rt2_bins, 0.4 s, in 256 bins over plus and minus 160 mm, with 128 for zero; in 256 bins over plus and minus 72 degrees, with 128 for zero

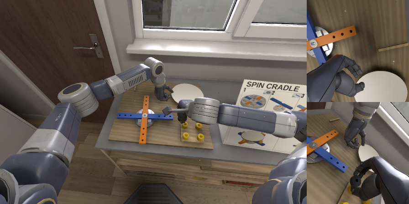R 426 -131 122, 0 -1 -100, 100 0 0, 26, tips 15 26 124, 24 66 126, 6 67 125, -10 43 56, -22 42 51. L 602 -93 100, 28 -77 -57, 20 -54 82, 18, tips 15 -30 125, 24 -63 125, 6 -63 125, -10 -41 64, -21 -39 58. Base. Head 0 50. Camera 112 -1 605, 65 0 -76, 0 -100 0

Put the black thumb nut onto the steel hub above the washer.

0 128 128 128 128 128 128 227 128 128 128 128 128 128 128 128 128 128 128 128 128 128 128 126 132 174 128 128 128 207 128 128 128 128 128 128 128 128 128 128 129 129 128 128 129 128 128 128 128 128
